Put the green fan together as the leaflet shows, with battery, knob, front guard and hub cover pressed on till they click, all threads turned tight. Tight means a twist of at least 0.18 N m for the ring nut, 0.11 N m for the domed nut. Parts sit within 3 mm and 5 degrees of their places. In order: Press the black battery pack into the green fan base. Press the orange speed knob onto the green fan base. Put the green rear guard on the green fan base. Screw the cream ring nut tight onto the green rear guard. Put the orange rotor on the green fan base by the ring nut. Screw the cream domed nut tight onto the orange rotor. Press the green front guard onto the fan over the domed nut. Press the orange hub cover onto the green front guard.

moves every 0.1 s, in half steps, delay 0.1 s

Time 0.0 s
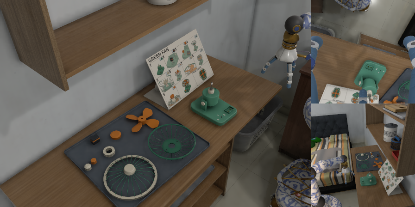C540 R635724559499600500419500442142t500418647i571541647m429541647e716648556

hold
B500501500
B501504500
B501509500
B502514500
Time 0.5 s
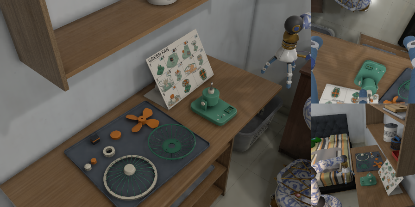C540 R634724559499600500419499442142t500418647i571541647m429541647e715648555

B503519500
B503523500
B504527500
B504530500
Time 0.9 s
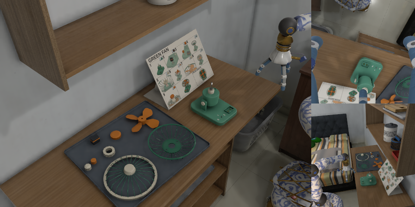C540 R626724555499600500419500442142t500418647i571541647m429541647e708648552

B505534499
B505538499
B506542500
B506544500
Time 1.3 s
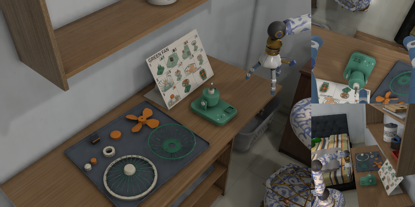C540 R613724548499600500419500442142t500418647i571541647m429541647e695648545

B507547500
B507549500
B507551499
B508553499
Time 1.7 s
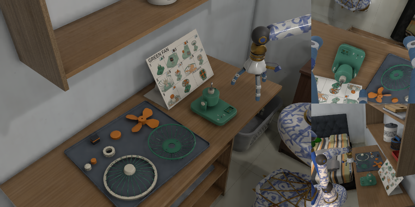C540 R594724538499600500419500442142t500418647i571541647m429541647e677648535

B508554500
B508555500
B508556499
B508556499
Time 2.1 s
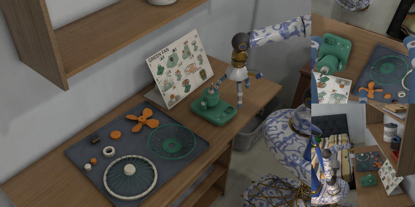C540 R573724527499600500419500442142t500418647i571541647m429541647e656648524

B508555500
B507555500
B507554500
B507553500
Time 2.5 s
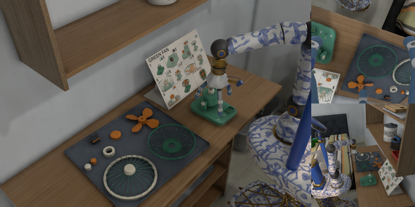C540 R551724516499600500419500442142t500418647i571541647m429541647e635648513

B508551499
B507548499
B507546500
B506543500
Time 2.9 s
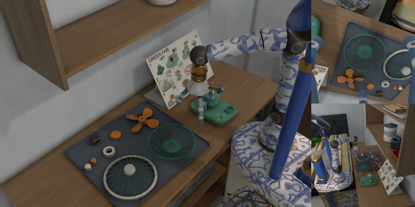C540 R532724506499600500418500442142t500418647i571541647m429541647e615648503

B506540500
B505537500
B505534500
B504530499
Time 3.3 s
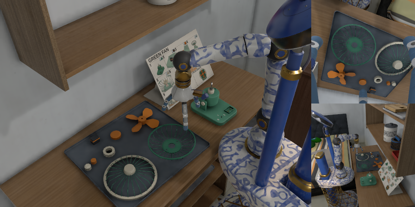C540 R516724498499600500418500442142t500418647i571541647m429541647e599648495

B504525499
B503521500
B502517500
B501513500
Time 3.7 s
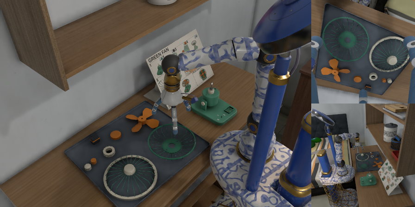C540 R507724493499600500418500442142t500418647i571541647m429541647e589648489

B501508500
hold
hold
hold
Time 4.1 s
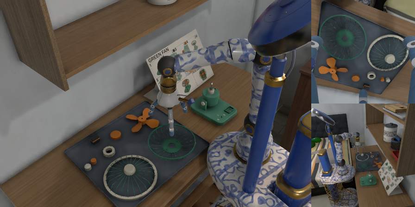C540 R504724492499600500418500442142t500418647i571541647m429541647e585648487

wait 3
Rt500505500i496498500m504498500
R498500500t500510500i491495500m509495500
Rt500512500i490494500m510494500
Rt500510500i491495500m509495500
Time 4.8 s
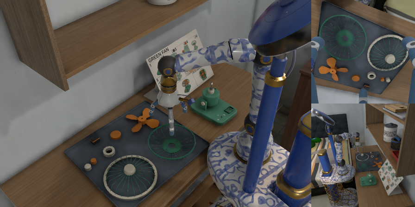C540 R504724492499600500418500442138t500423647i567539647m433539647e585648488

Rt500507500i491495500m509495500
Rt500505500i491495500m509495500
Rt500505500i491495500m509495500
Rt500506500i491495500m509495500
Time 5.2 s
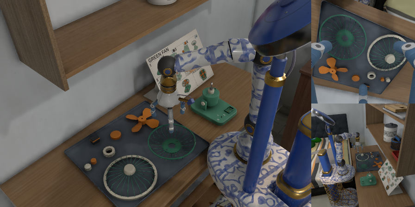C540 R504724492499600500418500442113t500434647i555532647m445532647e585648488

R498498502500502500500t500507500i491495500m509494500
R491498507500508502500t500508500i491494500m509494500
R477498514498516506500t500508500i490494500m510494500
R461496519497526508500t500508500i490494500m510495500
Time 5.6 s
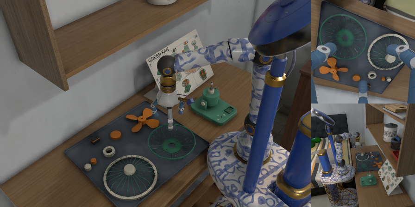C540 R503724493499600500417499444092t500442647i545526647m455526647e585648488

R448498528497536510500t500508500i495497500m505498500
R437502535497546510500t500508500i495497500m505498500
R425506542495556512500t500510500m503498500e453514538
R413512547495564514500t500501499i497498499m503498499e447518534
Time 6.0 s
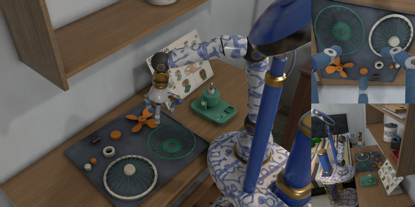C540 R493724498492600499406492468073t500452647i537521647m463522647e578650496

R406520554495570514500t500504499i491495498m509495498e439524535
R398532558493576517500t500504500i499500500m501499500
R395546561493582517500t500504500i498499500m502498500
R393556563495586516500t500500501i503502501m497502501
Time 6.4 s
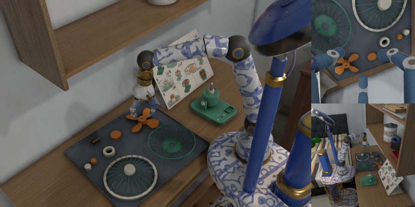C540 R472728510482598501404482519059t500457646i531518646m469518646e564655504

R393566561497586518500t500502500m498501500
R394574557500584520500i502501500
R398580550500582522500
R403582542502578524500e419568490
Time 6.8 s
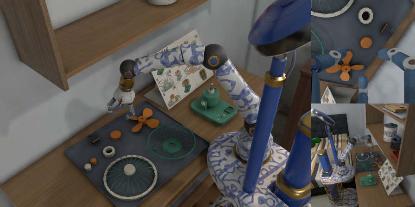C540 R450742524475596511437475573061t500460647i533519647m467519647e545667508

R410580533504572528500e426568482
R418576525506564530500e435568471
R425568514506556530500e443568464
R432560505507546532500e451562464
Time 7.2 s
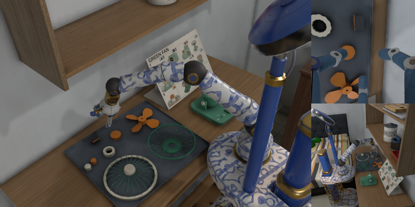C540 R430760532469591528488467594061t500461647i534519647m467519646e528683505

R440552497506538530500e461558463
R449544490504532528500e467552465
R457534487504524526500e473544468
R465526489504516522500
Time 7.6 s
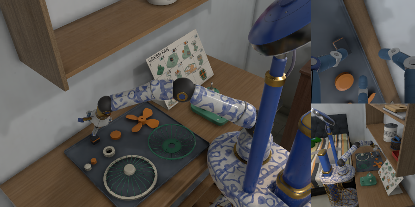C540 R417771533462583541524466591061t500461647i534519647m467519646e518697498

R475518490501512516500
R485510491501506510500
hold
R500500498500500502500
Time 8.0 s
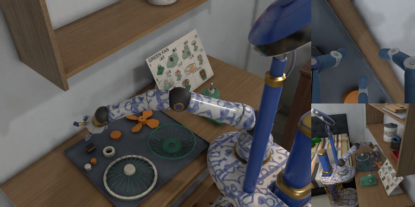C540 R411776531457578546537468587061t500461647i534519647m467519646e515703493

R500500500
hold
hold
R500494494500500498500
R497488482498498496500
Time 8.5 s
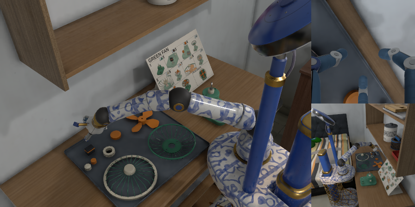C540 R411776530456577546537468587061t500461647i534519647m467519646e515703493

R493480462494492494500
R490470445491486491500
R487476437489486487500
R487490441489486489500
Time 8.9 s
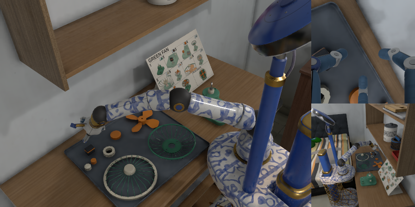C540 R409772523458581541531470590061t500461647i534519647m467519646e515703493

R491510459493490493500
R496522478
R497524492
R500520500
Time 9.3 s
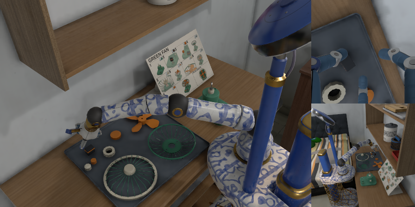C540 R407773513460585534523473594061t500461647i534519647m467519646e513709491

hold
hold
R500500500
hold
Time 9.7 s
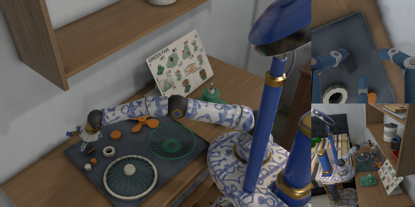C540 R407776513460585534523473594061t500461647i534519647m467519646e513710491

hold
R502508500500504500500
R504520500502508498500
R504532498502512500500
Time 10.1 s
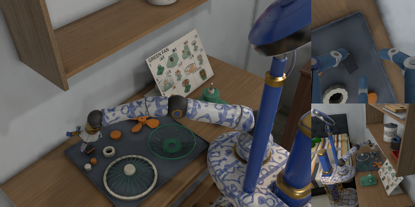C540 R407776513460585534524473593061t500461647i534519647m467519646e513710491

R506538498500514502500
R506534500498510502500
R504524500
R502512500
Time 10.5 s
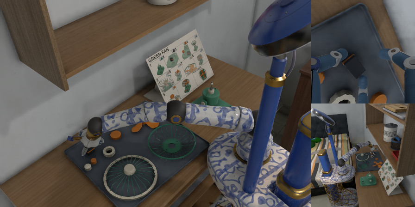C540 R408784513463585538532473591061t500461647i534519647m467519646e511715489

hold
hold
Rt500503500m503499500
Rt500506501m503498501
Rm503498501
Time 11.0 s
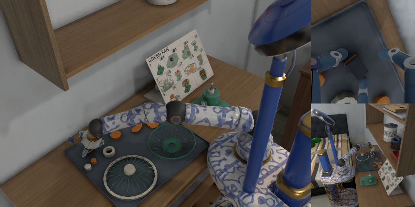C540 R408785513463585538532474591061t500461647i534519647m467519646e511715489

Rt500506500m503498500
Rt500507499m504497500
Rt500506499m505497500
hold
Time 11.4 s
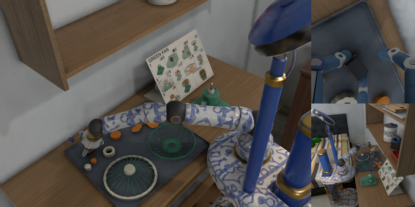C540 R408785513463585538532474591053t500469647i534519647m471517647e511715489

Rt500505499m505497499
Rt500507499m505497499
hold
Rt500507499
hold
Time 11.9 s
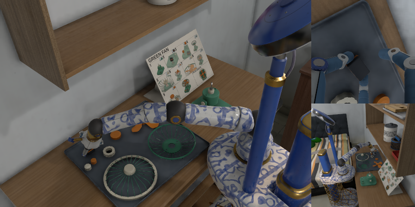C540 R408786513463585538532474591049t500474647i534519647m473518648e511715489

R500496500t500506498
R500486500
R504474502
R523466506
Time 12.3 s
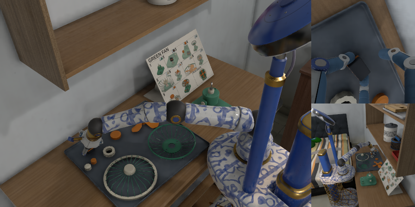C540 R408784513463585538532474591049t500475647i534519647m472519648e511715489

R545464512
R576468522
R603478530e559378511
R617492533e565390507
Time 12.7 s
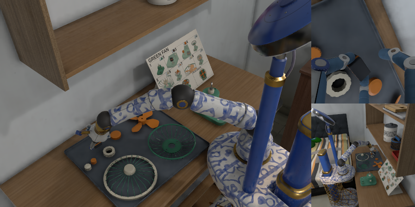C540 R420777516462585538532474591049t500475647i534519647m472519648e518696490

R617504531500502498500e560414501
R600518526
R580528522
R549532512
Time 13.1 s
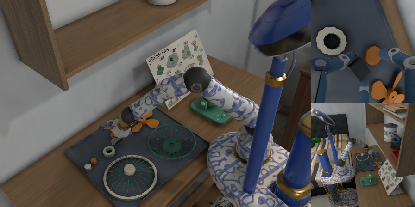C540 R443779522462585538532474591049t500475647i534519647m472519648e530677490

R520532504
R506526502
R502516502
R500506500
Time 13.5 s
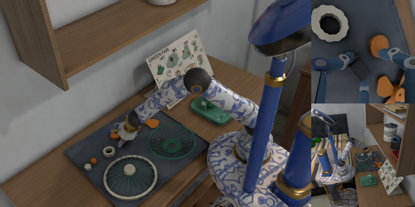C540 R448785523463585538532474591049t500475647i534519647m472519648e531677488

hold
hold
hold
R500500500t500499500m502497499
Rt500499500m501500500
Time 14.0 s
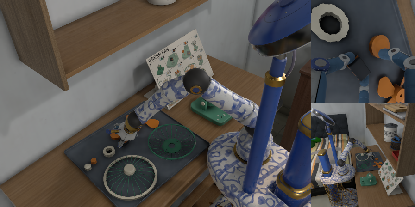C540 R448786523463585538532474591049t500475647i534519647m472519648e530677488

Ri501501500m499501500
Rt500499500i502501500m498501500
Ri503502500m497501500
Rt500498500i503502500m497501500
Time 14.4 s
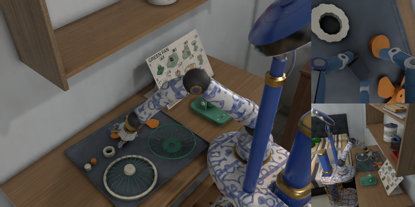C540 R447786523463585538532473591053t500472647i535520647m471520648e530677488

Rt500489499i507504500m494502499
Ri505502500m495500499
Ri502501500m497499499
R500496500t500498500i497498500m501498499
R502484500i495497500
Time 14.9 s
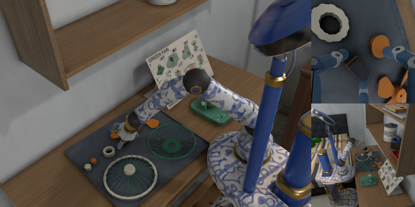C540 R447786523463585538532474591066t500462646i540523647m466521647e530677488

R502470498500496498500i494497500
R500460498503478486500t500501500i495497500m501499500
R500458500506456471500i496498500
R500468498505432457500
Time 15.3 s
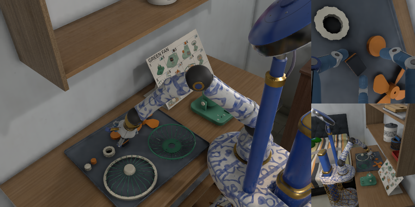C540 R448780523464586536525471593061t500463646i535520647m468519647e533674491

R500480496502414448500
R498488496498404448500
R498494496494398452500
R500498496489396457500
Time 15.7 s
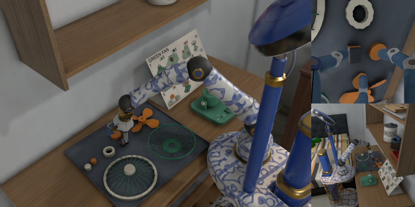C540 R448775522479595521459471587058t500463646i533519647m468519647e533677508

R500502498485398463500
R500514498484418473500
R500524498487444483500
R500524498493470493500
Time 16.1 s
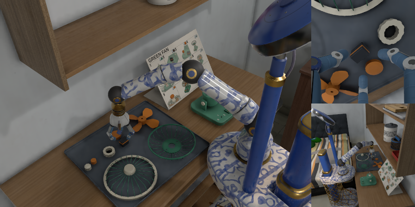C540 R448776521497600503408496538058t500463646i533519647m468519647e528689518

R500518498
hold
R500502500
Re501504508
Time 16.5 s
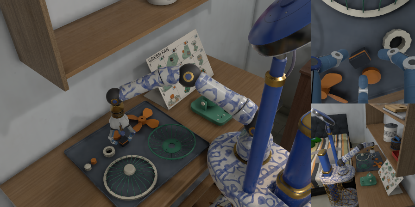C540 R449780520500600500403500526058t500463646i533519647m468519647e526694520

hold
hold
R502510506t500502500i498499500m502498500
R503522512500498500500t500505500i496497500m504497500
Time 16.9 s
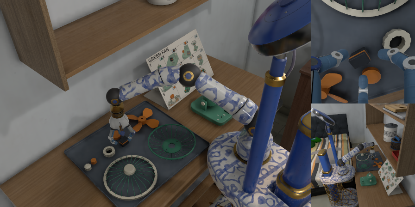C540 R448780521500600500403500526058t500463646i533519647m468519647e527694521

R503530512m504497500
R500532506t500505500i496498500m505498500
R500526502t500504500i495498500m504498500
R500518500i495498499m505498499
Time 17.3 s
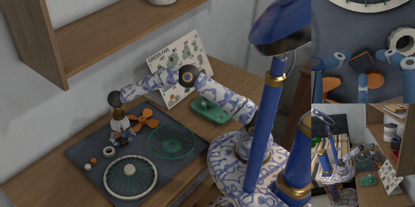C540 R449786523500600500403500525049t500468646i529516647m472516647e526697522

R502510500i498499500m502499500
Rt500502499i497498499m503498499
Rt500501500i500500501m499500500
hold
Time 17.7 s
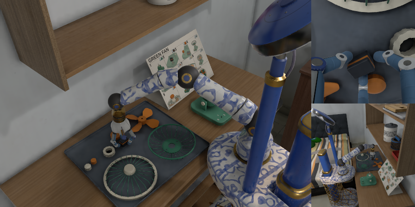C540 R449788523500600500403500525040t500471646i525514646m476514646e525698522

Rt500501501i499499501m501499501
Rt500507501i494496500m507496501
Rt500511500i489493499m510495500
Ri492495500
Rt500509496i488493494m512493494
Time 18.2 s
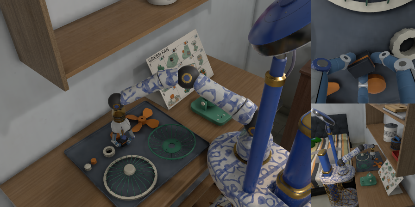C540 R449788523500600500403500525029t500478647i520511647m480512647e526697522

Rt500521488i472484481m527483481
Rt500533477i460477464m539476464
Rt500534476i460477463m540477463
R500496500t500533477i462478465m539477464
